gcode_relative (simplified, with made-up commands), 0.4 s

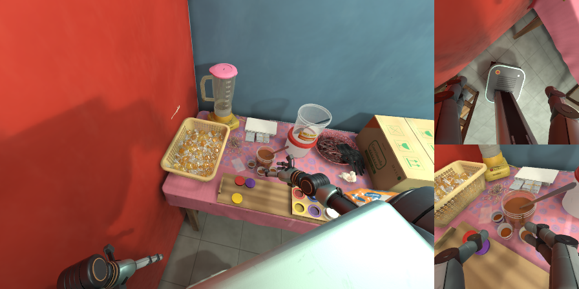R 453 -428 112, 75 7 -66, -3 -99 -13, 60, tips 0 -39 145, 12 38 146, -12 38 146. L 272 179 130, 6 -18 -98, 17 -97 19, 126, tips 0 75 145, 12 -74 147, -12 -74 147. Base. Camera 121 -30 863, 57 -23 -79, -37 -93 0

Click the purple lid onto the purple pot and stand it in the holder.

T1 G91 G1 X-7.8 Y17.4 Z-21.0 A-11.8 B16.1 C16.1 S61.3
